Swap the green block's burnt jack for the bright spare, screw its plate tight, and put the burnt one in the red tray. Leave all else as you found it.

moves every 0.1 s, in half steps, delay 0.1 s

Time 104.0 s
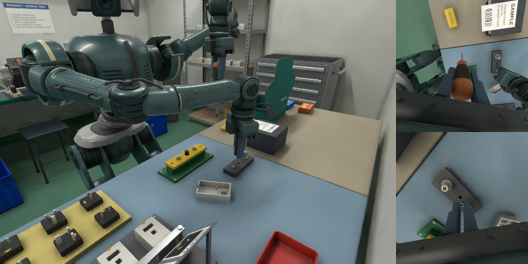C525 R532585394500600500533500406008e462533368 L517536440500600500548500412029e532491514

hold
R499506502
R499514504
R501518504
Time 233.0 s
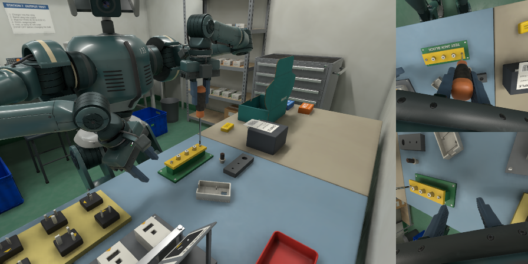C525 R469577366536587535474545415056e377530325 L501550413500600500587500549029e542508476

L500498500500400500500e496476507
L500500500500396500500
L498500500500398500500
L500500498500398502500
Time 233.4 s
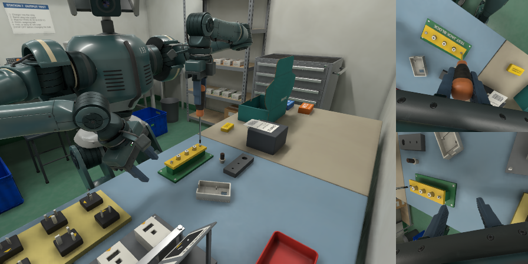C525 R469577366536587535474545415056e377530325 L501549413500600500540500592029e541503476

L500498498500398500500e496480507
L500500500500398500500
L500500500500398500500
L500500500500398500500e493476506
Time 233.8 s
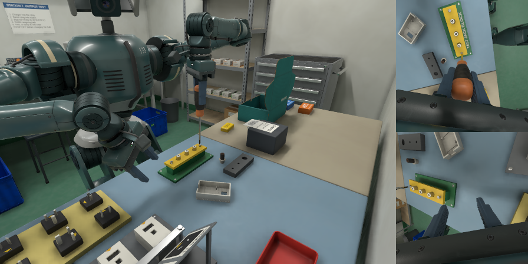C525 R469577366536587535474545415056e377530325 L501549413500600500456500590029e540500477

L500498498500396500500
L500498500500398500500
L500500500500398500500
L500500500500396502500e489474505
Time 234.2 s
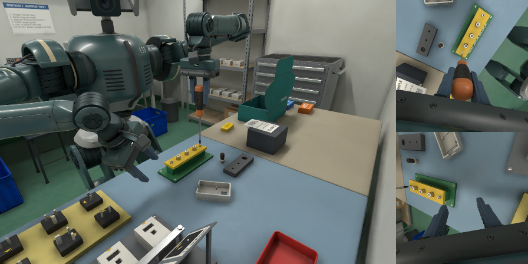C525 R469577366536587535474545415056e377530325 L501549413500600500406500534029e539495478

L500500500500396502500
L500498500502398500500
L500500500502398500500
L500500498500396500500
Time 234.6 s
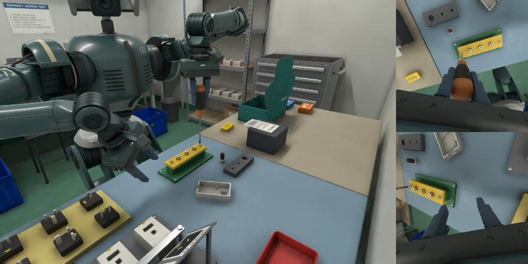C525 R469577366536587535474545415056e377530325 L501549413500600500409500459029e536490479

L500500500500396500500e485474506
L500500500500398500500
L500500500500398500500
L500500500500396502500
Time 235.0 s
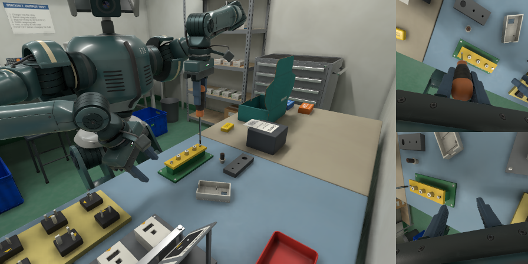C525 R469577366536587535474545415056e377530325 L501549413500600500463500407029e534485480

L500500500502398501500e482470502
L500500500502402500500
L500500500500426500500
L500504500500454500500
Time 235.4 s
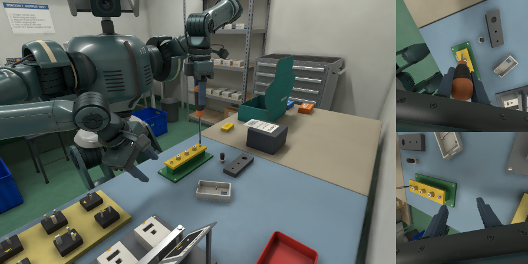C525 R469577366536587535474545415056e377530325 L501550413500600500528500404029e530479481

L502510500500480500500
L500512500500494500500
L500508500
hold
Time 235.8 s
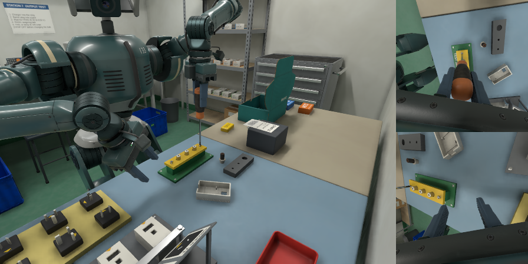C525 R469577366536587535474545415056e377530325 L501551413500600500548500412029e529478481

hold
L500504500500546500500
L500504500500592500500
L500504502500608500500
L500504502500610500500e518526498
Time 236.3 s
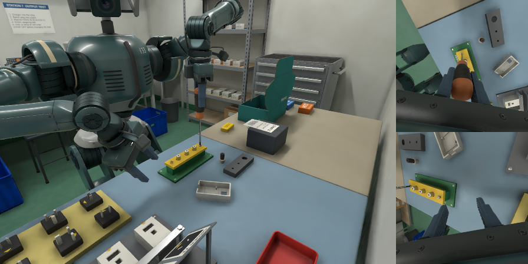C525 R469577366536587535474545415056e377530325 L501551413500600500517500402029e531481480

L500504500500612500500
L500504500500612500500
L500504500500610500500e514528499
L500504502500610500500
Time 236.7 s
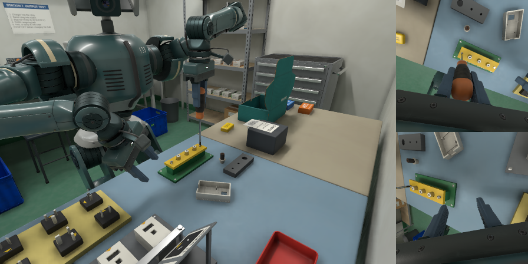C525 R469577366536587535474545415056e377530325 L501551413500600500440500420029e535487479

L500506502500612500500
L502506501500612500500e512524497
L502506500500610500500
L500506500500610500500
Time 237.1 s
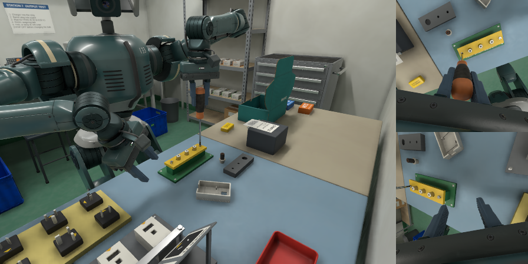C525 R469577366536587535474545415056e377530325 L501551413500600500401500488029e537492479

L500506502500612500500e510524498
L500506502500612500500
L500506502500610500500
L500506502500612502500
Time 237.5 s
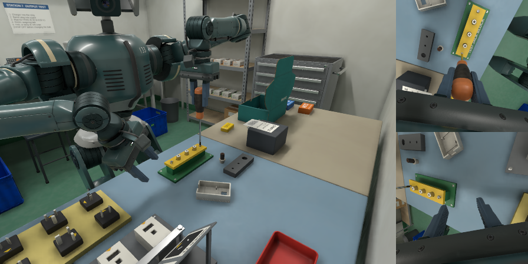C525 R469577366536587535474545415056e377530325 L501551413501600500423501564029e539496478

L500506502500612502500e506522499
L500506502500610500500
L500506502500610500500
L500506502502610501500e507522494
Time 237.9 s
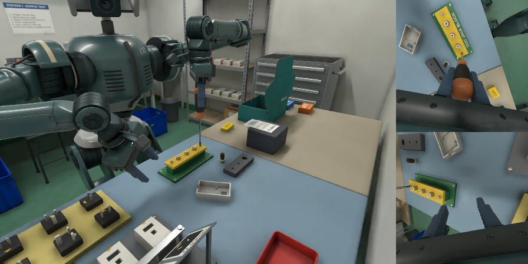C525 R469577366536587535474545415056e377530325 L501551413501600499493501600029e540501478

L500506502502612501500
L500506502502612500500
L500506502502612500500e505522495
L500504502502602500500
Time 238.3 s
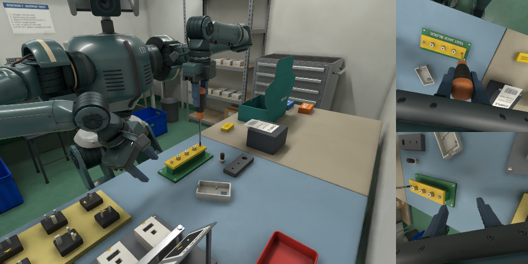C525 R469577366536587535474545415056e377530325 L501551413500600499568500573029e541506476

L500496502502550501500
L500488502502492501500
L500486502502442501500e495478503
L500492500502412500500e495474505
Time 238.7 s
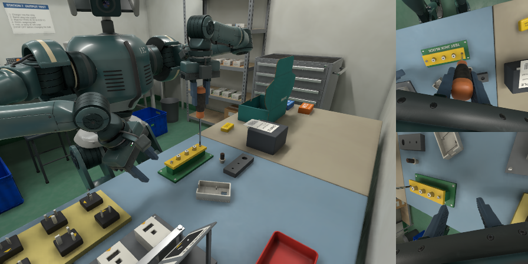C525 R469577366536587535474545415056e377530325 L501550413500600500590500544029e542507476

L500498500500400500500e495480505
L498500500500398500500
L498500500500396500500
L500498498500396500500
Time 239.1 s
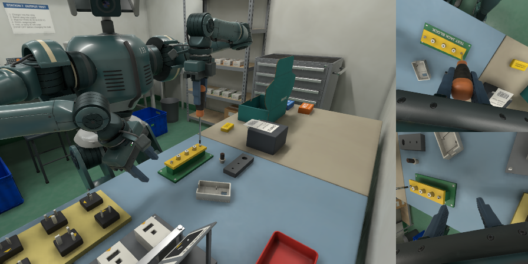C525 R469577366536587535474545415056e377530325 L501549413500600500540500592029e541502477

L500500500500398500500e493478506
L500500500500398500500
L500500500500398500500
L500500500500396500500e493478504
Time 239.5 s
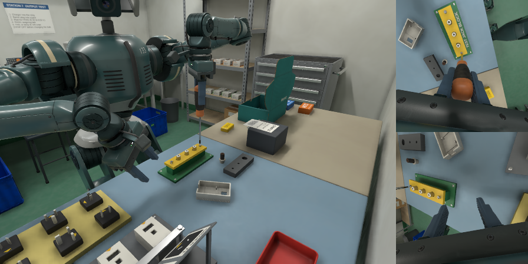C525 R469577366536587535474545415056e377530325 L501549413500600500465500594029e539498478

L500498498500396500500
L500498498500398502500
L500500500500398502500e491478504
L502500500500398500500
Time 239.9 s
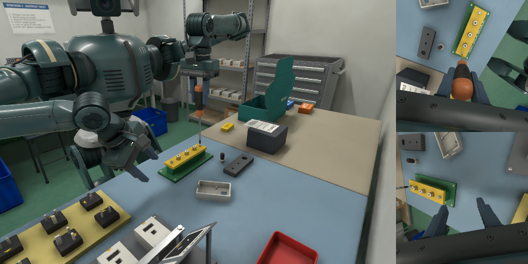C525 R469577366536587535474545415056e377530325 L501549413500600500410500543029e538494479

L500500500502398500500
L500500500502396500500e488474503
L500500500500396500500
L500498500500398500500
